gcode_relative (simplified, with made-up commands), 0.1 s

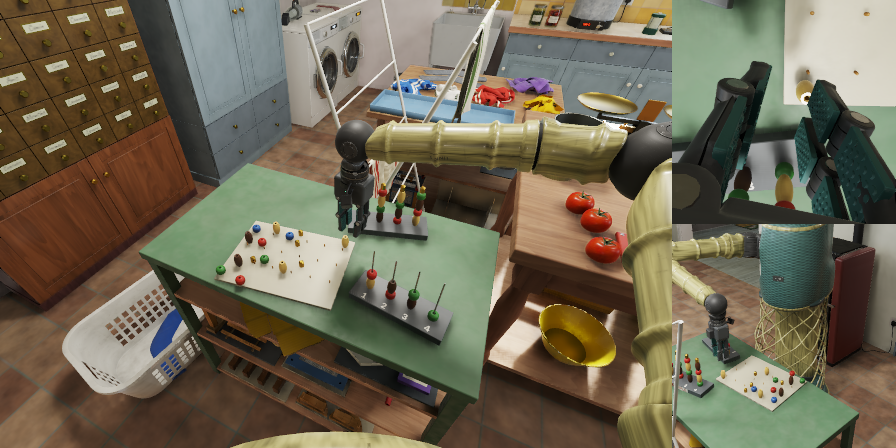R 746 -42 119, -1 0 -100, 54 84 -1, 31. Base. Head 0 43. Camera 134 0 681, 74 0 -68, 0 -100 0

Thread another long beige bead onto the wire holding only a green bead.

G91 G1 X5.8 Y3.7 Z-10.7
